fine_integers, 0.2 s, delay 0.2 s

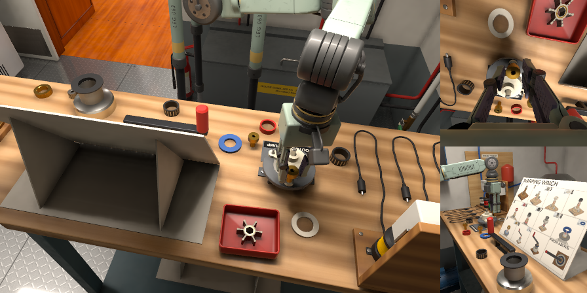R 699 265 92, 0 0 -100, 22 -97 0, 30. Base. Camera 1083 185 587, -63 -10 -77, -18 98 2
69860,26517,9150,31178,3527,-36,3044,0,0,0

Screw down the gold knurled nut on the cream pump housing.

69832,26518,9124,27023,15936,-16,3047,0,20,1
